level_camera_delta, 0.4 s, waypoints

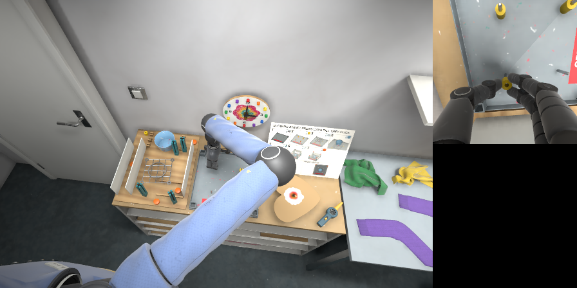R -14 1236 645, 2 100 -1, -27 0 -96, 8, tips 0 -16 176, 15 15 178, -15 15 178. Base. Camera 1312, 0 85 53, 100 0 0

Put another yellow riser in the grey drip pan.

R503527501500500500492t500510496i500493497m500492497 B500500500
